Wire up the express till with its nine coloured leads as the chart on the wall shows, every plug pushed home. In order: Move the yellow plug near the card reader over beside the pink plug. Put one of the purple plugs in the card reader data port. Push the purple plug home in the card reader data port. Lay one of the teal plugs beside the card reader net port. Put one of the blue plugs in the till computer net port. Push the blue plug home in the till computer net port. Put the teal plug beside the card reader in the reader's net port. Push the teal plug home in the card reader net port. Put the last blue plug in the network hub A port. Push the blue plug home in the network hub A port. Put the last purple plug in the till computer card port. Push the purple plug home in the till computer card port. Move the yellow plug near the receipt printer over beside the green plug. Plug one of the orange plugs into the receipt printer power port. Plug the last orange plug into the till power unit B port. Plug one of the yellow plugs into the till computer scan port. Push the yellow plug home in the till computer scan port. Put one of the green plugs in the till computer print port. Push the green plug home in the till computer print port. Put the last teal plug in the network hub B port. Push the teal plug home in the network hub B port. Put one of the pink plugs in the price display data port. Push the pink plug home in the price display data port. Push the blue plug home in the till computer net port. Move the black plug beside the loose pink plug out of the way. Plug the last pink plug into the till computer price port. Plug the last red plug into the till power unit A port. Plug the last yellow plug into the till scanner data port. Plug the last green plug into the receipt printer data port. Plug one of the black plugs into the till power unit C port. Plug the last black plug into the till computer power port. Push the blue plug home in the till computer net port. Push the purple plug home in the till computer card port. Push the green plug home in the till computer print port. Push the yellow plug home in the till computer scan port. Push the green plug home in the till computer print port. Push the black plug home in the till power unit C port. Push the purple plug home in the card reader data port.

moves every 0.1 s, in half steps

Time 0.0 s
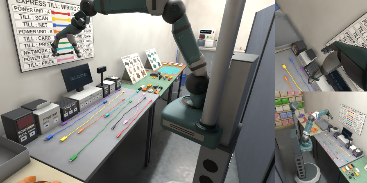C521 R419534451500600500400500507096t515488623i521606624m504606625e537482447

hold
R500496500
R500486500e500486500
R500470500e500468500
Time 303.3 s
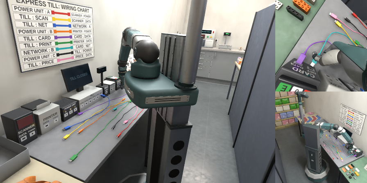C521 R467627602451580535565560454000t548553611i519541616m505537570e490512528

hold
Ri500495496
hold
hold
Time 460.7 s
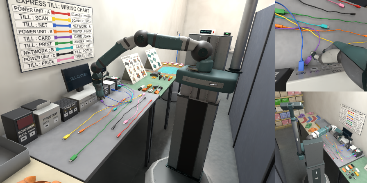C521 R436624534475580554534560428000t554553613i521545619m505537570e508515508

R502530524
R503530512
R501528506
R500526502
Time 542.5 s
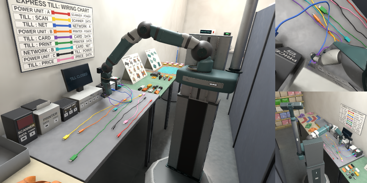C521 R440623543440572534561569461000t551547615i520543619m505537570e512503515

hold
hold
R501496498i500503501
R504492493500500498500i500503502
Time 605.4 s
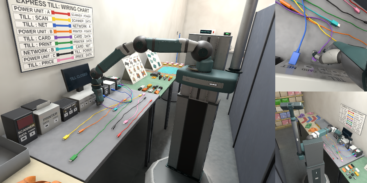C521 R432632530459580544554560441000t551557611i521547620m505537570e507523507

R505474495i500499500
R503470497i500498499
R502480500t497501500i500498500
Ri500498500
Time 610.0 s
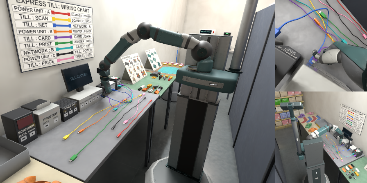C521 R440621542444578529569563464000t551559610i520545619m505537570e512504515

R506508482500506500500
R494514475500510498500
R486520468499514496500
R481522466500516498500
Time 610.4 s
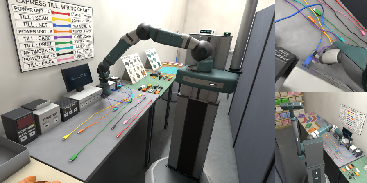C521 R440624538447579532567562458000t552558609i520545619m505537570e510506512

R481524464500516498500
R480528462500516498500
R482530468500514498500
R488524478500510498500
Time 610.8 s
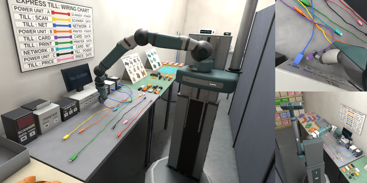C521 R436629531453580537563560450000t549559610i520545619m505537570e508514508

R495520489
R497520497
hold
R500504500
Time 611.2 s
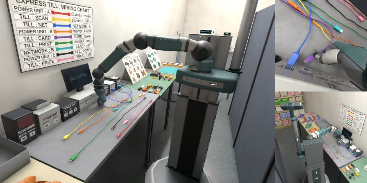C521 R435633529454580538562560449000t550559610i520545619m505537570e507518507

hold
hold
Rt502501499
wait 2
Rt502501499
hold
Rt502501499
hold
Rt502501499
hold
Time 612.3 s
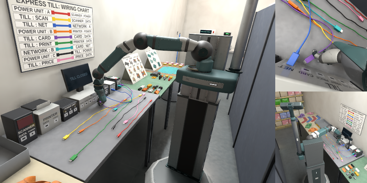C521 R435633529454580538562560449000t554559609i520545619m505537570e507518507

Rt502501499
hold
Rt502501499
R500498502t510503494
R500488500t512503492
R500474498t511503492
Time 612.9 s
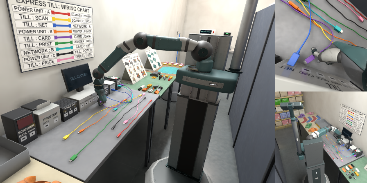C521 R435632529454580538562560449000t563561604i520545619m505537570e507517507

R502468491500502500500t501500499
R504468484t496499502
R506468474500504500500
R507468469500504500500t497499502
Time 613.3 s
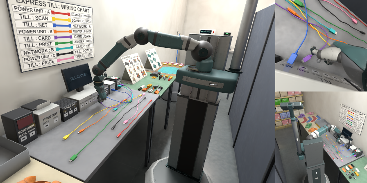C521 R436626527454580539561560448000t564562602i520545619m505537570e508510505

R507470469500504500500
R506474474500504500500
R504484484
hold
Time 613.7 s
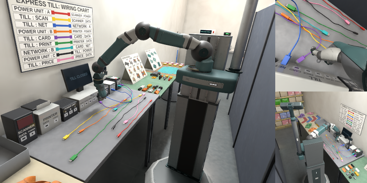C521 R437620521455580540559560447000t562561604i520545619m505537570e509504502

hold
hold
hold
Rt496498504
Rt492492509
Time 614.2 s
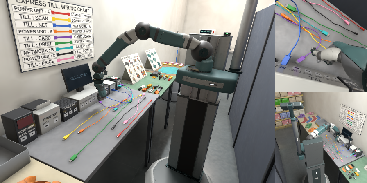C521 R437620521455580540559560447000t562561604i520545619m505537570e509504502

hold
hold
Rt498498502
hold
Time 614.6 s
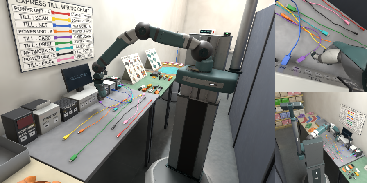C521 R437620521455580540559560447000t554553613i520545619m505537570e509504502

hold
hold
hold
Rt499502499
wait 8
R492512518500510500500
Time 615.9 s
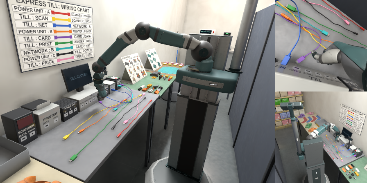C521 R437620521456580541559560446000t553555612i520545619m505537570e509504502

R486524536500520500500
R482532550500526500500
R481534554500528500500
R485534547500522500500
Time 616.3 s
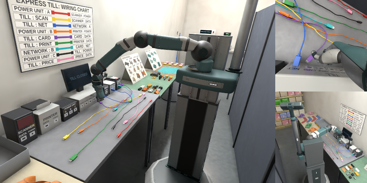C521 R434626531464580547549560437000t553555612i520545619m505537570e507516507

R490532533500516500500
R494530518
R499526504500504502500
R500516500
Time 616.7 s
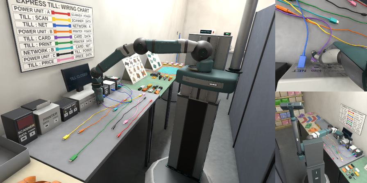C521 R433633536467580550544560433000t553555612i520545619m505537570e507526510

Ri501500501
Rt499500499
Rt499499498
Rt500496499i500499500
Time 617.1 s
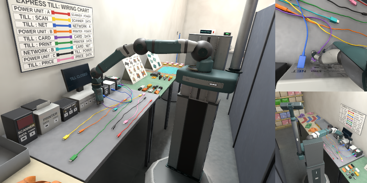C521 R433633536467580550544560433000t553554611i521545620m505537570e507526509

Rt500497501i500498499
R502502501t500499500
R505502503t500504498i500500499
Rt499506498i500502500
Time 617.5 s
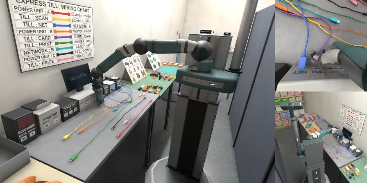C521 R433633536467580550544560433000t554552611i521544619m505537570e507526510

Rt499506498
Rt499506498i500503502
Ri500502501
Ri500500501
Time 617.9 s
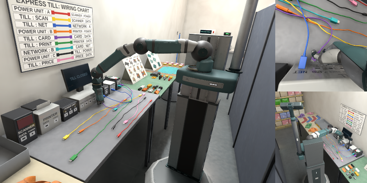C521 R433633536467580550544560433000t554556610i521546620m505537570e507526510

Rt495502501
Rt496500502i500499500
Rt496498502i500499499
Rt497497502
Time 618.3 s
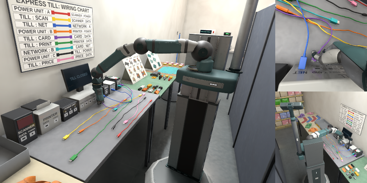C521 R434633536467580550544560433000t553555610i521545620m505537570e507525510

hold
Rt498498501
Ri500502501
hold
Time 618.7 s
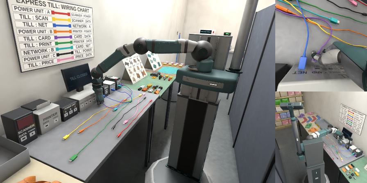C521 R434633536467580550544560433000t552553611i521544619m505537570e507526510

Ri500503502
Rt498499502i500503502
hold
Ri500503501
Rt497499501
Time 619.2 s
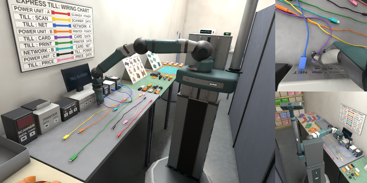C521 R434633536467580550544560433000t552552612i520545620m505537570e507525510

Rt497498501i500502500
R501492496
R504482493
R504472493
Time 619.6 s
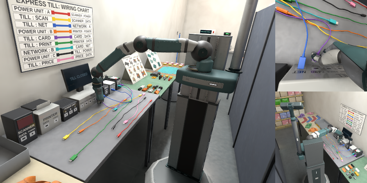C521 R434631535467580550544560433000t551551612i520547620m505537570e507523509

R503472495i500498500
R500480498t498499501
Rt497499501
Rt497499501i500498499
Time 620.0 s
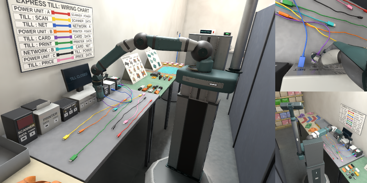C521 R434627535467580550544560433000t550550613i520545620m505537570e507519509

Rt497499501
R502498501500498500500
R509484504500490500500
R515468509500482500500
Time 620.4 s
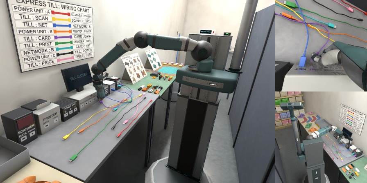C521 R435626535465580549546560435000t548549613i520543619m505537570e508516509

R517458512500478500500i500502501
R520462514500478500500
R517476518500474500500
R514492523500468498500
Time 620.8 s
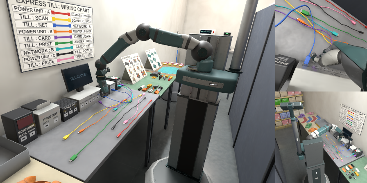C521 R439619538456580541558560446000t548549613i520545620m505537570e510506511

R513500526500466498500
R511502526500468500500
R505508519500476500500
R499512513500486500500
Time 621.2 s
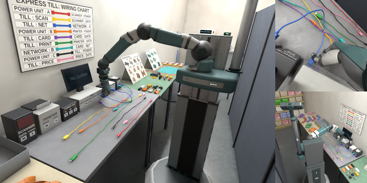C521 R440620543449580531568560459000t547549613i520545620m505537570e511505514

R498508507500494500500
R499502502
hold
hold
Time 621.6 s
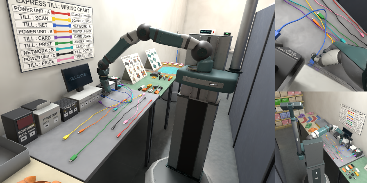C521 R440621543448580530569560460000t547549613i520545620m505537570e511506515

R505488497
R511478495
R509482496
hold
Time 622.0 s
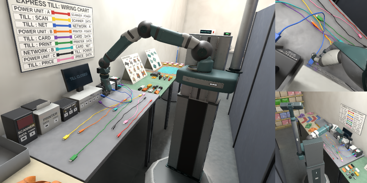C521 R441617543448580530569560460000t547549613i520545620m505537570e512502515

hold
hold
hold
R511496495
